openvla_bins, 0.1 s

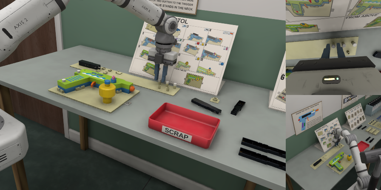R 73 -72 998, -8 89 44, 88 27 -39, 22. Base. Camera 397, 8 -89 -44

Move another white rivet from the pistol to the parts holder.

127 120 124 128 128 128 50 128 128 128
